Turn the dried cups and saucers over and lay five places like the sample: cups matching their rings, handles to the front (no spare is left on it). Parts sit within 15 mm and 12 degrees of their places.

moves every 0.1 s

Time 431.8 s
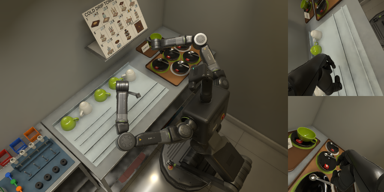C554 R545785565514598516564479574007t517531606i518563608m507543574r490540566l479539560e600732531 L467780430468587463480456413013t517473607i517433608m506457574r490460566l479461560e481752356

hold
hold
R498510501499502501500t500494500i500506499
R495521503498503503500t499490501i499511500
R493528504497504503500t499489501i499511500
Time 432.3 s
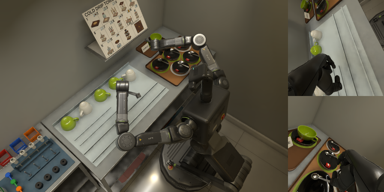C554 R544789565513598514566481573014t517526606i517568608m507543574r490540566l479539560e599734531 L467780430468587463480456413013t517473607i517433608m506457574r490460566l479461560e481752356

R493526504497503503500i499507500
R493525503497503504500
R493524503497504504500
R493525503497504504500t500499499
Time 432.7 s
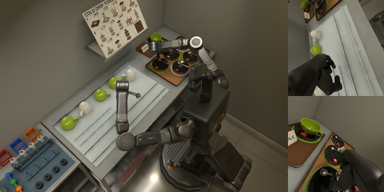C554 R540800567509599509570488570024t516519607i516575608m507543574r490540566l479539560e595741532 L467780431468587463480456413013t517473607i517433608m506457574r490460566l479461560e481752356

R493526503497504503500
R494524503497503503500
R495521502498502503500
R497515501499501502500
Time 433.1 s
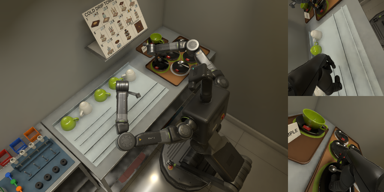C554 R537811568505600504574493567025t517519606i516575608m507543574r490540566l479539560e591747533 L467780431468587463480456413013t517473607i517433608m506457574r490460566l479461560e481752356

R499510499
R499505498
R498502496
R498500496
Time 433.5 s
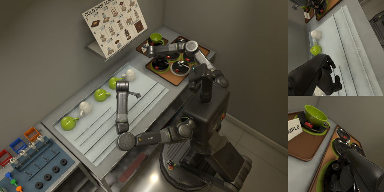C554 R536815567504600504574494567025t517519606i516575608m507543574r490540566l479539560e590749532 L467780430468587463480456413013t517473607i517433608m506457574r490460566l479461560e481752356

R499500497
R499500497
hold
hold
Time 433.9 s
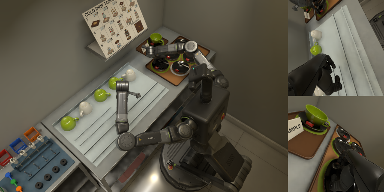C554 R535815566504600504574494567025t517519606i516575608m507543574r490540566l479539560e589750532 L467780430468587463480456413013t517473607i517433608m506457574r490460566l479461560e481752356

R502499501
R502498502
R503498502
R503497502
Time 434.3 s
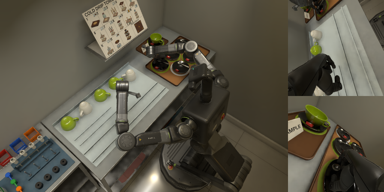C554 R535815566504600504574494567025t517519606i516575608m507543574r490540566l479539560e590750532 L467780430468587463480456413013t517473607i517433608m506457574r490460566l479461560e481752356

R504496502
R504491502
R503485502
R502474501
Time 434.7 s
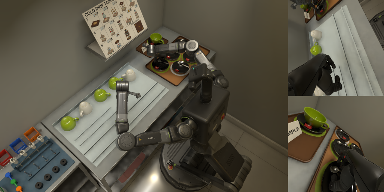C554 R536811567504600504574494567025t517519606i516575608m507543574r490540566l479539560e591748532 L467780431468587463480456413013t517473607i517433608m506457574r490460566l479461560e481752356

R503466502
R509469509501500499500
R517477517502500498500
R527490528503500496500
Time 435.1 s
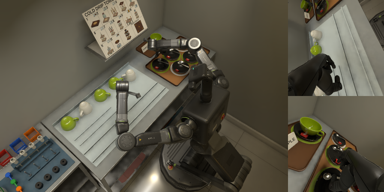C554 R539800571506600506574492567025t517519606i516575608m507543574r490540566l479539560e594742532 L467780430468587463480456413013t517473607i517433608m506457574r490460566l479461560e481752356

R533498536504500496500
R537504540504500496500
R537504540504500495500e516504507
R537504540504500495500e513504506
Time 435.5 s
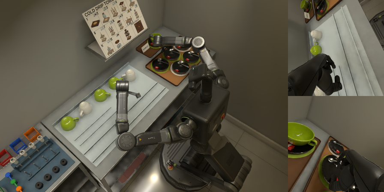C554 R554800588512599511573484566025t517519606i516575608m507543574r490540566l479539560e602743536 L467780431468587463480456413013t517473607i517433608m506457574r490460566l479461560e481752356

R534503537504500496500
R528502529504500496500
R520501519
R509500509502500499500
